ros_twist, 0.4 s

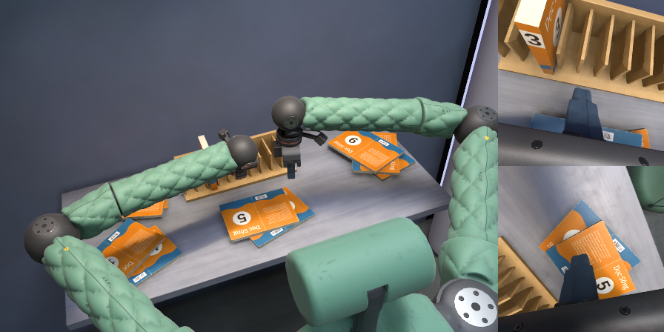R 646 -111 163, 0 -1 -100, -95 30 0, 0. L 775 24 114, 58 0 -81, -1 -100 0, 0. Base. Camera -277 253 1067, 73 -19 -66, -32 -95 -8

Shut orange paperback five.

right_twist: {linear: {x: -0.102, y: 0.123, z: -0.095}, angular: {x: -0.04, y: 0.03, z: -1.73}}
right_gripper: {position: 0.000}
left_twist: {linear: {x: -0.011, y: -0.101, z: -0.044}, angular: {x: 0.01, y: 1.19, z: -0.03}}
left_gripper: {position: 0.000}
cmd_vel: {linear: {x: 0.000, y: 0.000}, angular: {z: 0.000}}
